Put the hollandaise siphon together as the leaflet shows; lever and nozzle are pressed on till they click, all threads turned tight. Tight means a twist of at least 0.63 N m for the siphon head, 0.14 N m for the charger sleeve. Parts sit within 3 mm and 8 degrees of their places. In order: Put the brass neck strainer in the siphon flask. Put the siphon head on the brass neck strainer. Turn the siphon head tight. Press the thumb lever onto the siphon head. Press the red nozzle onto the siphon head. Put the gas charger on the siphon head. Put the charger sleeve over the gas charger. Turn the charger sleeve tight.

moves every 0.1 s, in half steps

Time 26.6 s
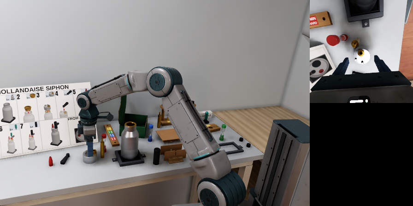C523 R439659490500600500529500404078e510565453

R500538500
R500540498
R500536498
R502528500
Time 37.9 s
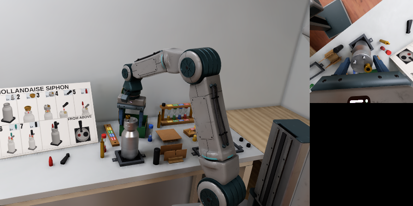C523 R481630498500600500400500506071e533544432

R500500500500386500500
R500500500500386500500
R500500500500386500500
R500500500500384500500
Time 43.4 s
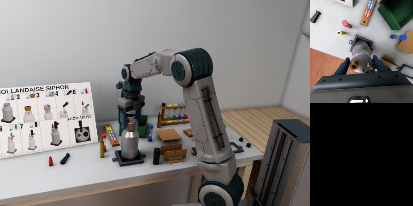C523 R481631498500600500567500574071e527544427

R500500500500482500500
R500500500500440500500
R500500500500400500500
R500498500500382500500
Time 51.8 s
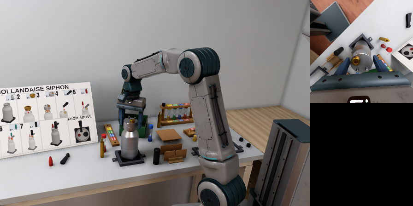C523 R481631498500600500401500517071e532544432

R500500500500380500500
R502500500500380500500
R500500500500380500500
R500500500500380500500
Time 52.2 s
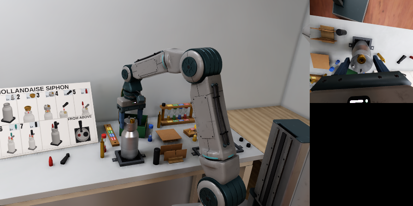C523 R481631498500600500422500438071e534544433

R500498500500380500500
R500500500500380500500e514502514
R500500500500380500500
R500500500500380500500
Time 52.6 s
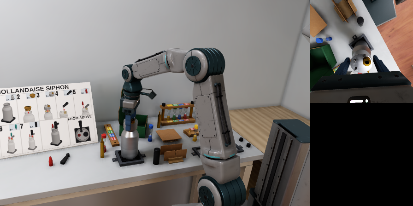C523 R481631498500600500493500400071e537544435

R500500500500380500500
R500500500500380500500
R500500500500380500500
R500500500500380500500
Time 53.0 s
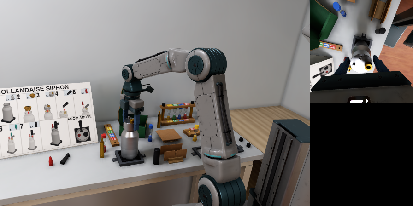C523 R481631498500600500562500421071e539544437

R500500500500396500500
R500500500500440500500
R500500500500478500500
hold
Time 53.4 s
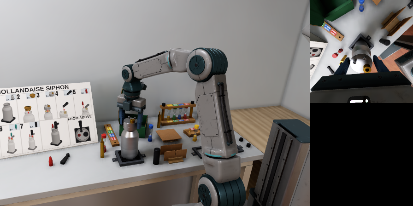C523 R481631498500600500591500459071e540544438

hold
R502498500500502500478
hold
hold
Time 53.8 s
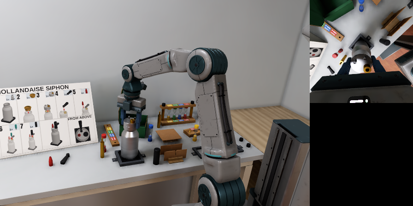C523 R481631498500600500591500459059e540544438

R500500500
R500500500500504500500
R500500500500538500500
R500500498500582500500
R500500498500612500500e495498495
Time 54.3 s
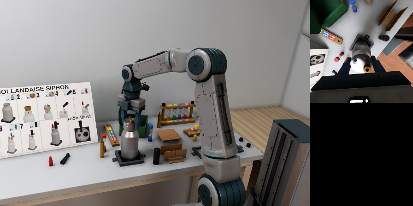C523 R481631498500600500577500437059e539544437

R500500500500620500500
R500500500500620500500
R500500500500620500500
R500500500500620500500
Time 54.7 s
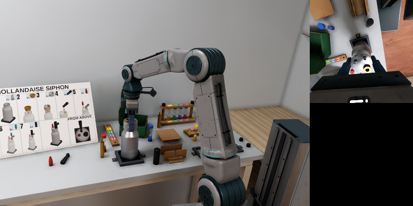C523 R481631498500600500505500400059e537544436

R500500500500620500500
R500500500500620500500
R500500500500620500500
R500500500500622498500
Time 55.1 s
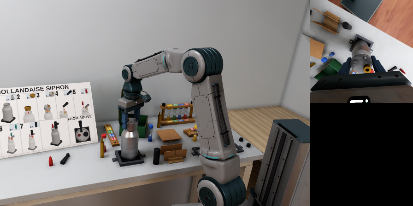C523 R481631498499600500429500429059e535544434

R500500500500622498500
R500500500500620500500
R502500500500620500500
R502500500500620500500e493500497
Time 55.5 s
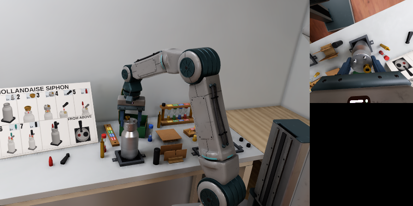C523 R481631498500600500400500495059e533544432

R502500500500620500500
R502500500500620500500
R500500500500622498500
R500500500500622498500
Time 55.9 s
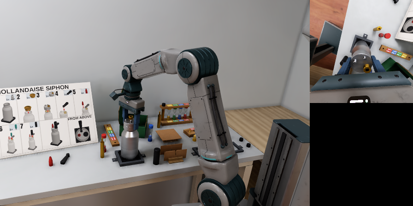C523 R481631498500600500429499570059e531544431

R502500500500620500500
R502500500500620500500
R502500500498620500500
R500500500500620498500
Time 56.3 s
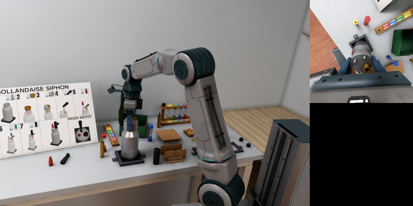C523 R481631498500600500516500599059e528544429

R500500498500618498500e491502495
R500500498500584500500
R502500500500542500500
hold
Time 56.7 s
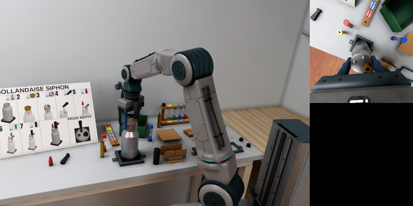C523 R481631498500600500565500576059e527544428

R502500500
hold
R502500500500506500512
hold
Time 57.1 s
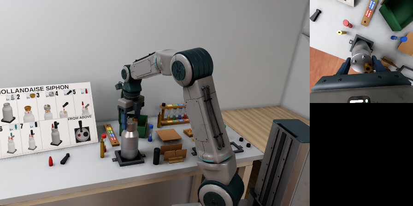C523 R481631498500600500566500575071e527544428

hold
hold
R498494500
R500478500
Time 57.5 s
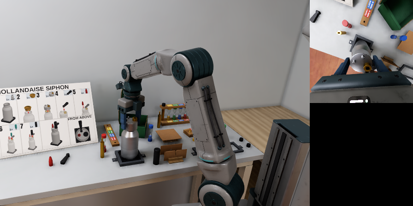C523 R481630498500600500567500574071e527544428

R500460500500492500500
R500444500500472500500
R496440501500444500460
R490448500500416500460
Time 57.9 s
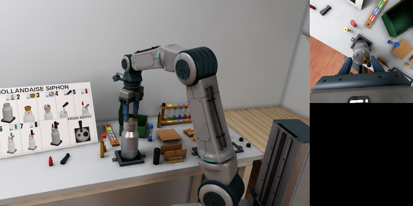C523 R481620498500600500545500589041e529543427

R480466499500396500473
R465490497502388500500
R455510497502386500500
R447524496502386498500
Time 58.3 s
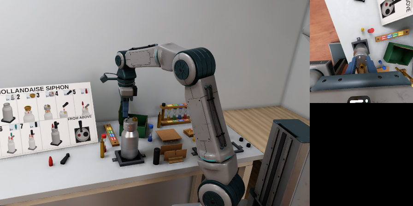C523 R473618498500600501470499595030e528544428

R443532497500386498500
R441536495500386498500
R439536495500386500500
R441534495502386500500e477522532
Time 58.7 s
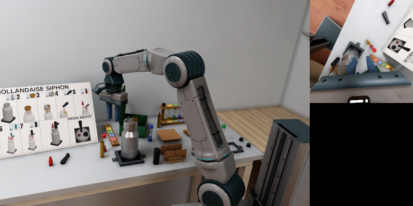C523 R461625497500600502411499545030e522548433

R441534497502388498500e477524534
R441534497502388498500
R439536495500386498500
R439536495500386498500
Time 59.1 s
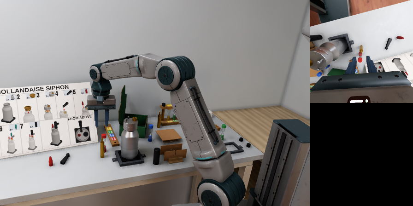C523 R451631496500600502402501478030e517553440

R441536495502386498500
R441536495502386498500
R441534495501386496500
R439534497501388496500
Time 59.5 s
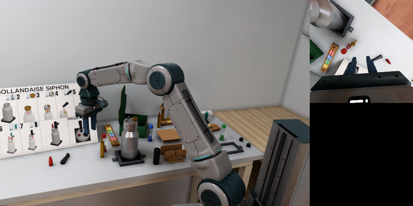C523 R439639495500600503448503415030e510560446

R439536495499388496500e469546537
R441536495499386496500e469548537
R441536497499386496500e467552534
R441536497501386496500e464554526
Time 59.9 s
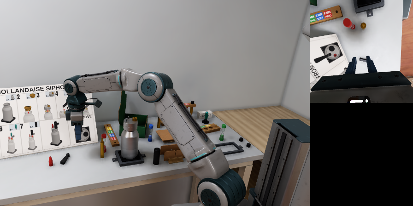C523 R425647494501600504533503406030e503570453

R445538496501386496500e465556524
R451542496501388496500
R459544498499392496500
R469542499499404496500
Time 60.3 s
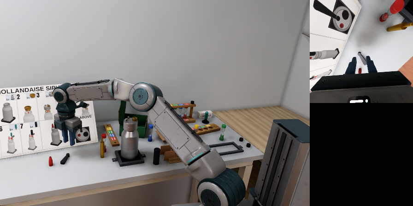C523 R416654493501600504585501448030e496581458

R482536501502422498500
R490528500502444498500
R496518501500466500500
R498508500500484500500
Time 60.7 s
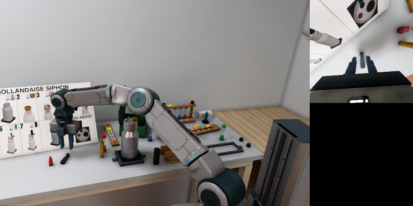C523 R413661493501600505599500489030e494586460

hold
hold
hold
R500514502500502500500
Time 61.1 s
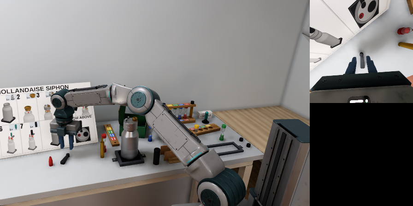C523 R413661493500600505599500490030e494586460

R502528502
R502542502500502500500
R501542504500502500500
R501536504
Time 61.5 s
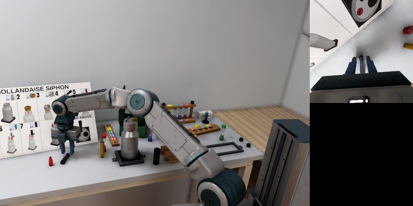C523 R414669494501600505599500488030e494588461

R500528502
R500516500
R500506500
hold
hold
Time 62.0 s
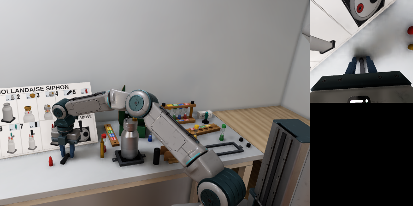C523 R414672494501600505599500488030e493590461

R500498500500500500477
R500500500
hold
hold
R500498500
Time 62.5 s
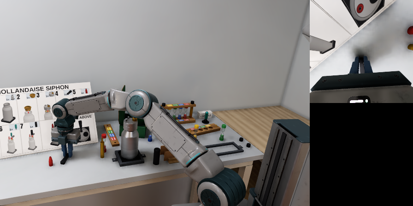C523 R414671494501600505599500488013e493590461

R500486500
R500470500500504500500
R502454500498518502500
R506446499498536502500
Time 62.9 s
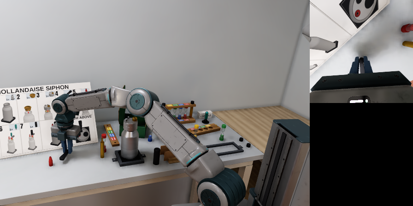C523 R414666494501600505599500484013e494588460

R520442501498552502500
R539440502498564500500
R562436507498576502500
R576432508496584503500e561428490
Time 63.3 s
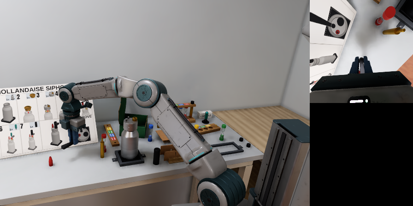C523 R423653495500600503578502438013e500578458

R586432509496590503500
R589434510496590501500
R588434508498590498500
R590434508498590498500
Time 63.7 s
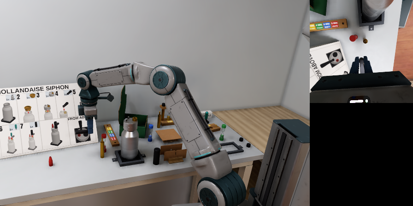C523 R438641497501600501534501406013e513563453

R590436508498590498500
R593438510496592499500
R593440510496594499500
R593440510498596498500
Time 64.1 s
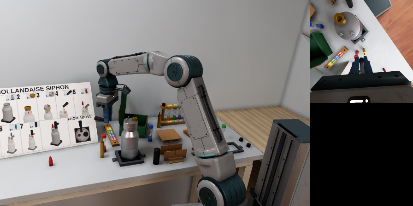C523 R457628499501600498471499404013e524552446

R593444510497598496500
R588452508497598496500
R574470509497588496500
R556486505499574496500
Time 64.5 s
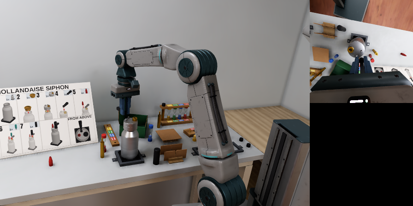C523 R476618501501600496414499448013e532546438

R531502503499554496500e514494496
R514512502499536496500
R506510501
hold
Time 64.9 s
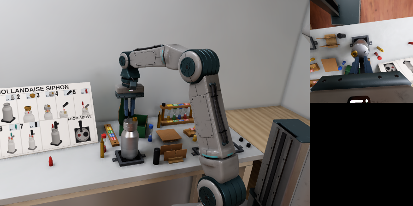C523 R479620501502600495405500468013e534545437

R500500500500500500500
hold
hold
hold
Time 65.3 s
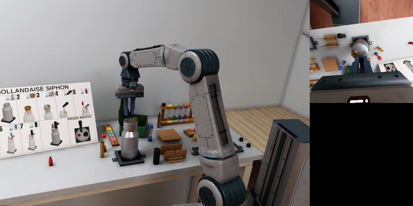C523 R479620502502600495405500468013e534546438

R500506498
R498514500
R498518500
R500518500
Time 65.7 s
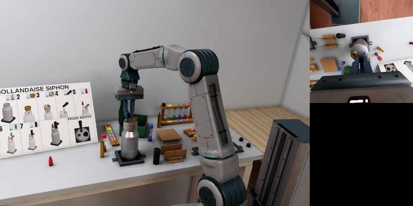C523 R479622502502600496405500468013e533546438

R500520500
R500526500498502500500
R500532500
R500538500
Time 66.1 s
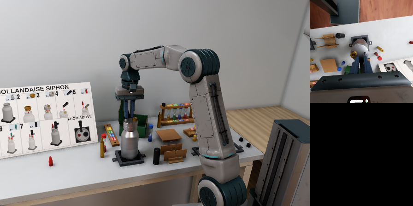C523 R479622502501600496405500469013e533545438

R500544500
R500550500
hold
hold
R500540500
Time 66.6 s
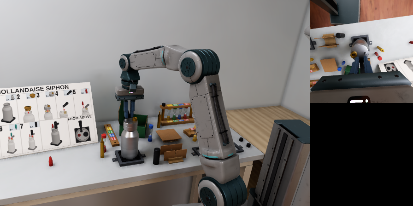C523 R479622502501600497405500469013e533546438

R500528500
R500516500
R500504500
R499496504
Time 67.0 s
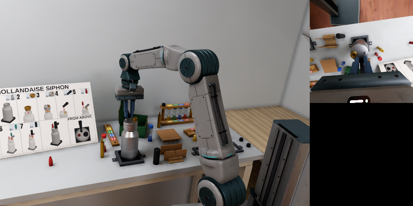C523 R479622502501600495405500469013e533546438

R499492506
R499490506
hold
hold
hold
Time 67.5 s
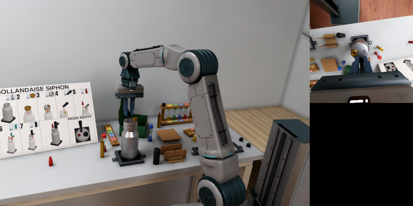C523 R478620503501600495405500469013e533546438

R500508500
R500516500
R500520500
R500520500
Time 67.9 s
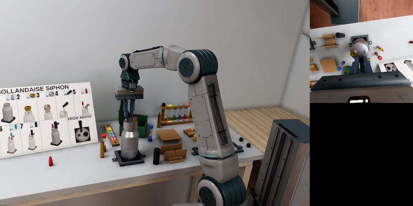C523 R478622502501600495405500469013e533546439

R500524500
R500520500
R500524500
R500530500500500498500
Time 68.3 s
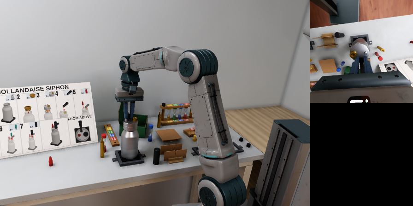C523 R478624502501600496405499469013e533546439

R500530500
hold
hold
R500518500
R500510500
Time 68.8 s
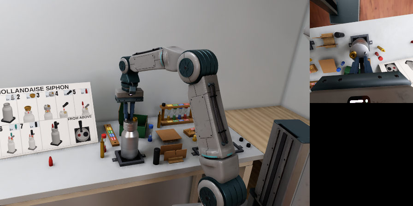C523 R478625502501600496405500469013e532546439

R500504500
R500498500
R500496500
hold
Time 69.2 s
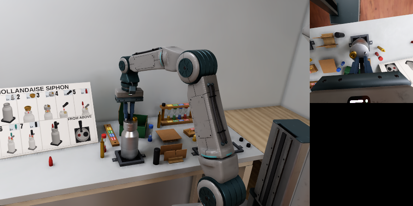C523 R478625503501600496405500469013e533546439

hold
R500496498500500500510
R500496500500500500508
hold
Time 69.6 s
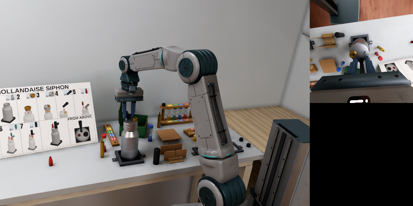C523 R478624503501600496405500469023e533546438

hold
R500492500
R502476498
R500460498500506502500
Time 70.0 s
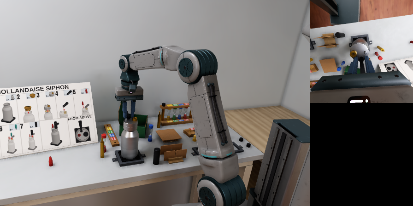C523 R478623503502600496405500469021e533546438

R498452500499516504500
R485460496499528508512
R468480489498538510500
R442504479498548514500
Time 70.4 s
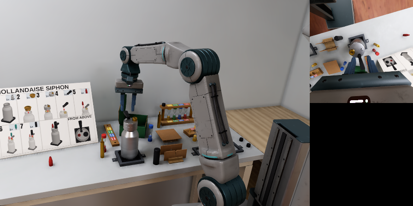C523 R476614502496600495401495486033e533545436

R421526472497556517500
R406542466493562519500
R399550463489564520500
R395554464487564520500
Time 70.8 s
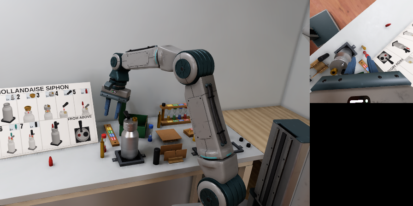C523 R460620496484599495404485522033e529546435

R395556464487562518500e467516507
R397556463485562519500
R399556463481560519500
R399558465479560520500
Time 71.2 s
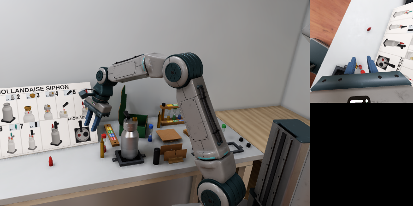C523 R440631489469595496425478562033e521550437

R397560465479558520500
R399562465475558520500
R403564464473558520500
R414564471473556520500
